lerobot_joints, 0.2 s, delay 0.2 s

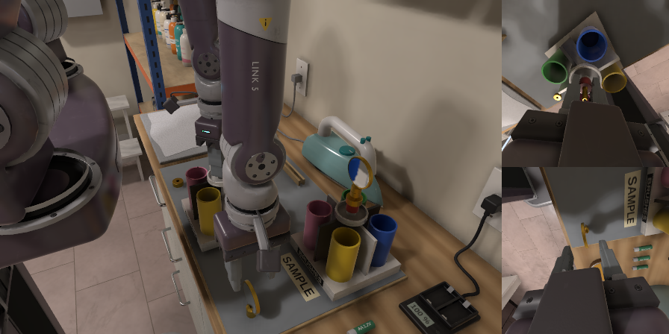R joints 12 16 53 112 -5 0 -96, 289 -238 1004, -1 0 -100, 100 -3 -1, 46. L joints -35 43 4 123 0 11 -10, 331 2 1038, -1 1 -100, -71 -71 0, 20. Torso joints 898. Base. Camera 152 -543 1439, 34 74 -58, 91 -42 -1
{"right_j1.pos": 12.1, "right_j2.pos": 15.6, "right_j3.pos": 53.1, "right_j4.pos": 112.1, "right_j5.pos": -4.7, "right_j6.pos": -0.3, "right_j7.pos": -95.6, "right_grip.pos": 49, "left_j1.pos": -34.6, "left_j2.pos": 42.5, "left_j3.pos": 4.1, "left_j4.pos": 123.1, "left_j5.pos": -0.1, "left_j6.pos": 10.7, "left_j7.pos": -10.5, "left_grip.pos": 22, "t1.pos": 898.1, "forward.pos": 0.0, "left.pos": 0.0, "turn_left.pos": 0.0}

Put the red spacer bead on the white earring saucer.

{"right_j1.pos": 12.1, "right_j2.pos": 15.7, "right_j3.pos": 53.1, "right_j4.pos": 112.1, "right_j5.pos": -4.7, "right_j6.pos": -0.3, "right_j7.pos": -95.6, "right_grip.pos": 49, "left_j1.pos": -34.5, "left_j2.pos": 42.6, "left_j3.pos": 4.4, "left_j4.pos": 123.2, "left_j5.pos": 0.6, "left_j6.pos": 9.9, "left_j7.pos": -11.3, "left_grip.pos": 36, "t1.pos": 898.1, "forward.pos": -0.1, "left.pos": 0.0, "turn_left.pos": 0.0}
